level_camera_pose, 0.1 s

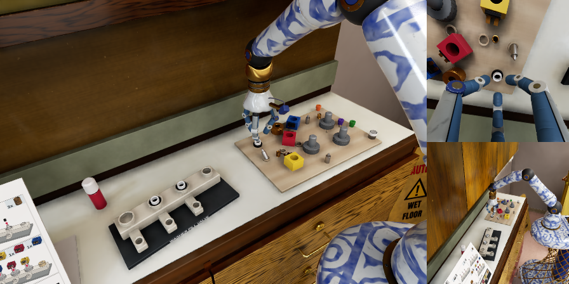R 95 495 665, 0 100 0, -98 0 -18, 33, tips 0 -24 147, 21 12 147, -21 12 147. Base. Camera 562, -6 62 78, 100 9 0
R524624416500600500402500482033t500500500i500500500m500500500 B500500500

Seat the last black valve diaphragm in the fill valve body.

R524626417500600500402500482033
